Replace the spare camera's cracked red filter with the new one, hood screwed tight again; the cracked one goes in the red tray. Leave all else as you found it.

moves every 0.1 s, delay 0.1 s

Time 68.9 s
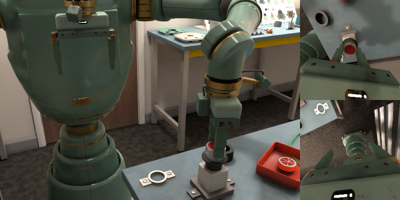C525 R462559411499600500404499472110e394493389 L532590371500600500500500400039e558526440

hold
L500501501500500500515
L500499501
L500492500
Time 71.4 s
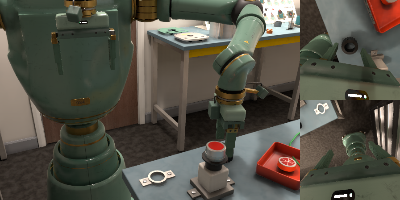C525 R462559410499600500404499472110e394493389 L546608401500600500501500400070e572534467

L500511500
L500509500
L500505501
hold
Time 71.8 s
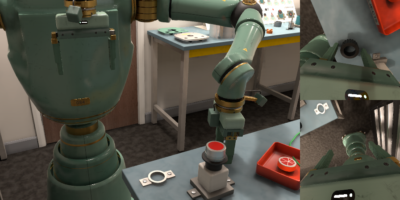C525 R462559410499600500404499472110e394493389 L546613401500600500501500400070e572536466

hold
L500499500500500500460
L500500500500500500460
L500500500500500500460
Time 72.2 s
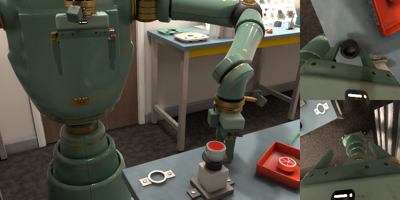C525 R462559410499600500404499472110e394493389 L546613401500600500501500400052e572536466

L500499500500500500490
L499499500500500500490
L499500501500500500490
hold
hold
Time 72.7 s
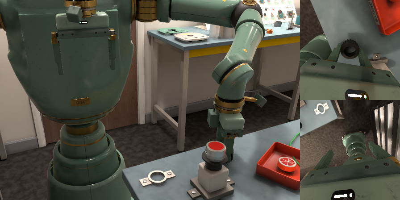C525 R462559410499600500404499472110e394493389 L546613401500600500501500400052e572536466

hold
L500499500
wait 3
L500490500
L499478500
L498465498500501500500
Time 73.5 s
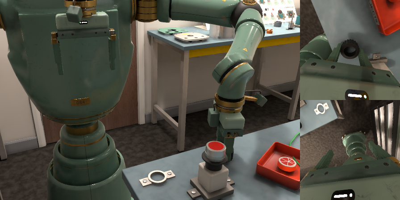C525 R462560410499600500404499472110e394493389 L546611401500600500501500400052e572535466

L497455496
L496452492
L494453487
L490459477
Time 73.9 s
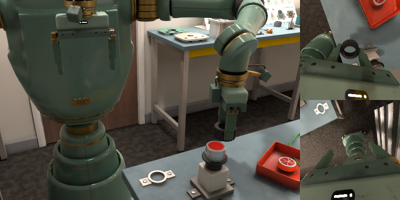C525 R462559410499600500404499472110e394493389 L545593399500600499500499400052e572528466

L486466468
L482480461
L481492457
L483500461
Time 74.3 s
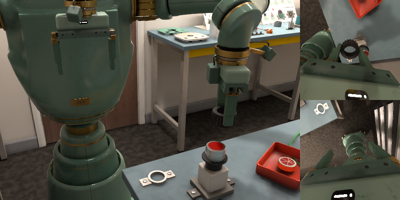C525 R462559410499600500404499472110e394493389 L539579386500600501500501400052e566522453

L486504469
L491507481
L496509492499501500500
L499507498499501500500
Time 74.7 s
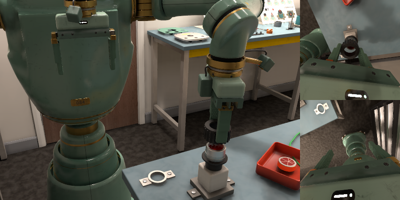C525 R462559410499600500404499472110e394493389 L533581372500600501500501400052e558522441

hold
hold
hold
L500502501500496500500
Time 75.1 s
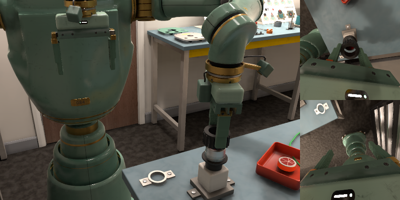C525 R462559410499600500404499472110e394493389 L532582371500600500499500400052e557523440

L500505501500493500500
L500506501500492500500
L500505501500492500500
L500506500500492500500
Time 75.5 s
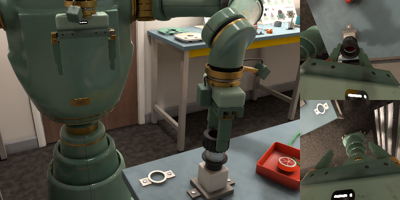C525 R462559410499600500404499472110e394493389 L532585372500600500509500400052e557524440

L500507500500492500500
L500506501500492500500
L500505501499492500500
L500504501499492500500
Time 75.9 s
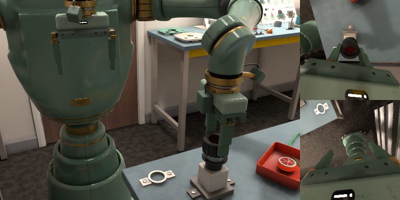C525 R462559410499600500404499472110e394493389 L532588371500600500523500403052e558525440

L500503501500493500500
L499503500500496500500
L499503500
L500502500
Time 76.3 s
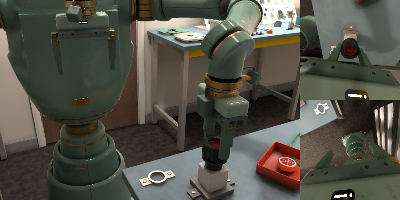C525 R462559410499600500404499472110e394493389 L532590372500600500530500405052e558525440

L499501500500500500500
hold
hold
L500502500500522500500
L500502500500545500500
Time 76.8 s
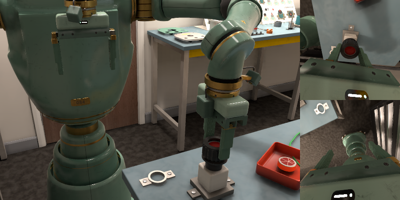C525 R462559411499600500404499472110e394493389 L532590372500600500525500403052e557525440

L500502500500553500500
L499502500500554500500
L499502500500555500500
L499502500500555500500
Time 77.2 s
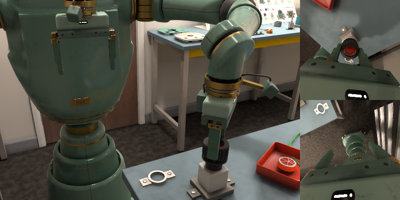C525 R462559410499600500404499472110e394493389 L532590371500600500449500414052e558529440

L499502500500554500500
L499502500500554500500
L499502500500554500500
L499502500500554500500
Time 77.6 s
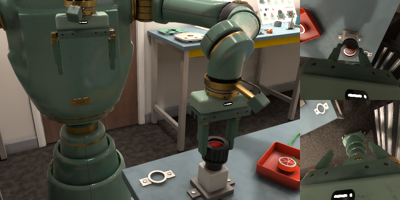C525 R462559410499600500404499472110e394493389 L532590371500600500402500480052e558534440

L499502500500554500500
L499501500500554500500
L499501501500554500500
L499501501500554500500
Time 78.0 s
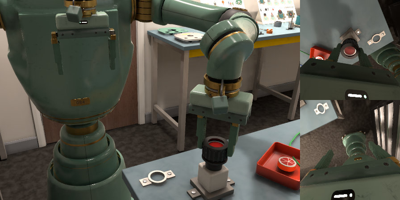C525 R462559410499600500404499472110e394493389 L532590371500600500418500558052e557538440

L499501501500554500500
L499501501500555500500
L499501501501554500500
L499501501501554500500
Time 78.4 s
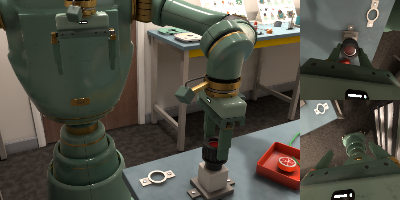C525 R462559410499600500404499472110e394493389 L532590371500600499487501599052e556542440

L499501501501554500500
L499501501501554500500
L499501501501555500500
L499501501501555500500
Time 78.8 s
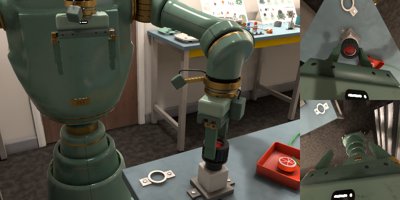C525 R462559410499600500404499472110e394493389 L532590372500600499563501578052e555547440

L499501501501554500500
L499500501501554500500
L499500501501554500500
L499500500501554499500
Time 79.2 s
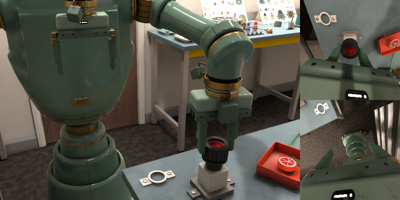C525 R462560410499600500404499472110e394493389 L532590372499600499600501507052e554551440

L499500500500554499500e492513497
L499500500500551499500
L499500500500532500500
L499500500500511500500
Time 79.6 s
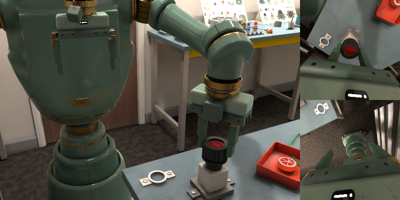C525 R462559410499600500404499472110e394493389 L533590372500600500578500437052e551556439

hold
hold
L499500500500500499513
hold
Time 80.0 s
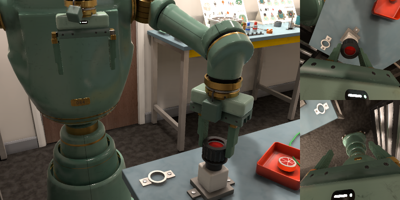C525 R462559410499600500404499472110e394493389 L532590372500600500575500434064e550556439

hold
hold
L500499501500489500500
L500499501500468500500
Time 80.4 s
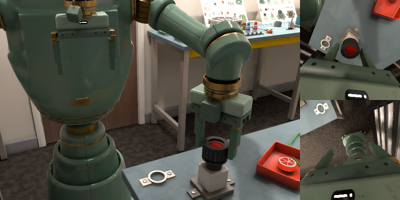C525 R462559410499600500404499472110e394493389 L532590372500600500577500436065e550556439

L500499501500454500500
L500499501499450500500
L500499500499449500500e504493502
L500500500500450500500
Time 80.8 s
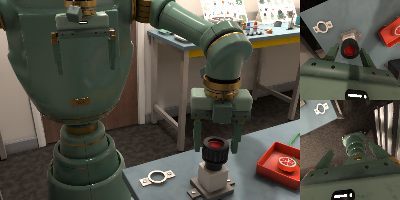C525 R462559410499600500404499472110e394493389 L532590372500600500600500509065e553551440

L500499500500450500500
L500499501500450500500
L500499501499450500500
L500499500499449500500
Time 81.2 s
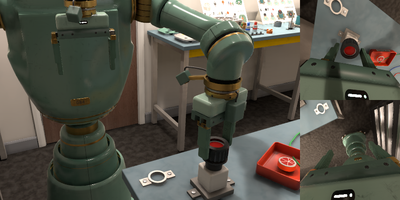C525 R462560410499600500404499472110e394493389 L532590372500600500572500569065e554548440

L500499500500449500500
L500499501500450500500
L500499501500450500500
L500499500500450500500
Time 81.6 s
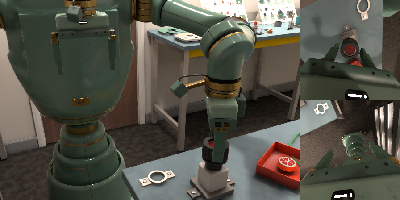C525 R462560410499600500404499472110e394493389 L532590372500600500503500600065e556544440

L500500500500450500500
L499499500500449500500
L500499501500449500500
L500499501500450500500
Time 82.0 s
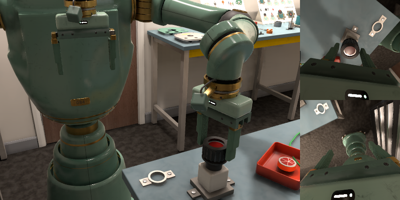C525 R462559410499600500404499472110e394493389 L532590371500600500432500573065e557539440

L500499500500450500500
L500499500500449500500
L499499501500450500500
L499499501499450500500
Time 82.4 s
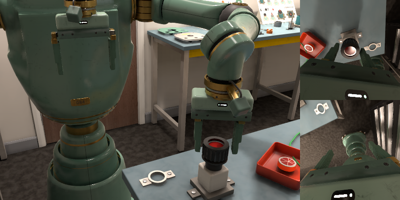C525 R462559410499600500404499472110e394493389 L532590371500600500400500504065e557535440

L500499501499450500500
L500499500500450500500
L500499500500450500500
L499499500500450500500
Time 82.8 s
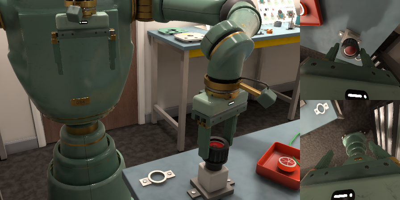C525 R462559410499600500404499472110e394493389 L532590371500600500426500433065e558531440

L499499500500449500500
L500500501500450500500
L500499501499461500500
L500499500499482500500
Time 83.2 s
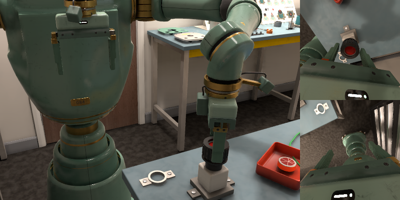C525 R462559410499600500404499472110e394493389 L532590372500600500492500400065e557527440

L500499500500496500500
hold
L500500501500500500460
L500500501500500500460
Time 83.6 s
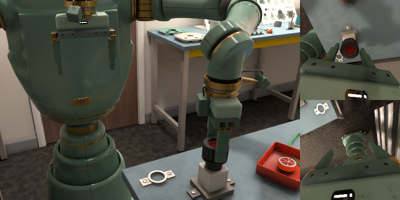C525 R462559410499600500404499472110e394493389 L532590371500600500501500400063e557526440

L500499501500500500460
L500499500500500500490
L500499500500513500490
L500499500500535500490
L500500501500549500500
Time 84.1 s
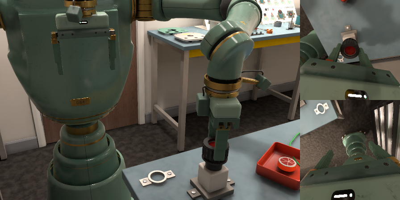C525 R462559410499600500404499472110e394493389 L532590372500600500493500400053e557526440

L500499501500553500500
L500500501500553500500
L500500501500554500500
L500500501500554500500
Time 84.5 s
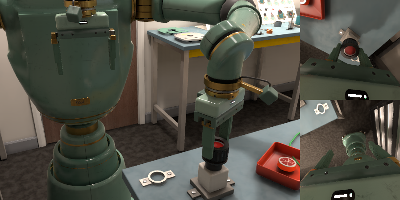C525 R462559410499600500404499472110e394493389 L532590371500600500425500434053e558531440

L500500501500553500500
L500500501501554500500
L500500501501554500500
L500500501500554500500
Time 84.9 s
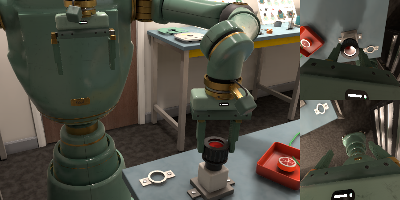C525 R462559410499600500404499472110e394493389 L532590371500600500402500522053e557536440

L500500501500554500500
L500500501500554500500
L500500501500553500500
L500500501501554500500
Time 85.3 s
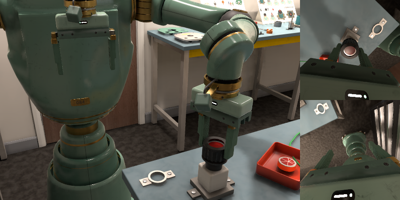C525 R462559410499600500404499472110e394493389 L532590371500600499450500587053e557541441

L500500501501554500500
L500500501501554500500
L500500501501553500500
L500500501501553500500
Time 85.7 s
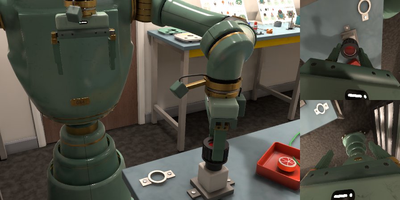C525 R462559410499600500404499472110e394493389 L532590371500600499520501598053e556544440

L500500501501554500500
L500500501501554500500e494513498
L500500500501554500500
L500500500500554499500
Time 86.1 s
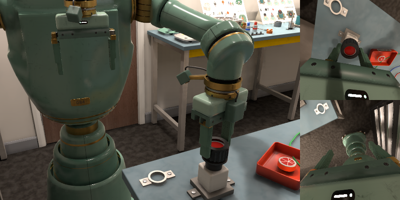C525 R462559410499600500404499472110e394493389 L532590372499600500591501542053e554550440

L500500500500553500500
L500500500500553500500
L500500500500554500500
L499500500500554500500
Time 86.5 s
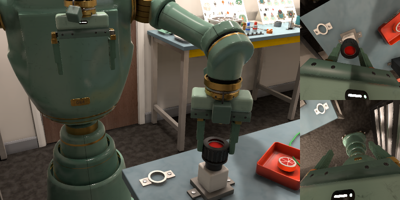C525 R462559410499600500404499472110e394493389 L532590372500600500596500472053e552553440

L499500500500554500500e491513498
L499500500500541500500
L499499500500519500500
L499499500500505500500
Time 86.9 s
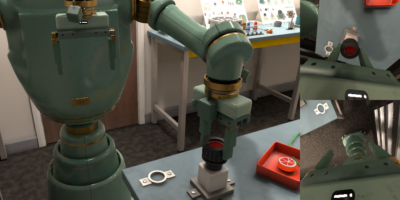C525 R462559410499600500404499472110e394493389 L533590372500600500551500414053e549558439

hold
hold
L499499500500500500511
hold
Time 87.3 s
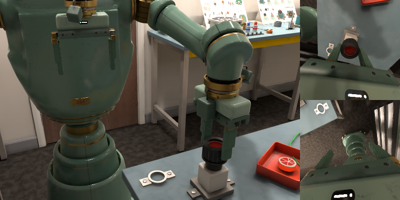C525 R462559410499600500404499472110e394493389 L533590372500600500547500412053e549558439

hold
L500500501
L500500501500487500500
L500500501500465500500
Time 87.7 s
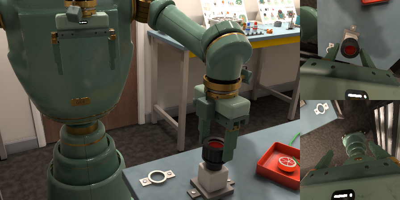C525 R462559410499600500404499472110e394493389 L532590371500600500549500413064e549558439

L500499501500451500500
L500499500499447500500
L500499500499446500500e506492501
L500499501500447500500
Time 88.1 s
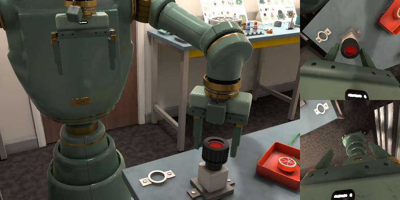C525 R462559410499600500404499472110e394493389 L532590371500600500595500469064e552554439

L500499501500447500500
L500499501500447500500
L500499501500447500500
L500499500500447500500
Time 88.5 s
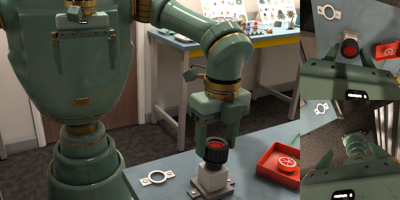C525 R462559410499600500404499472110e394493389 L532590372500600500582500557064e555548440

L500500500500446500500
L500499500500446499500
L500499501500447499500
L500499501499447500500
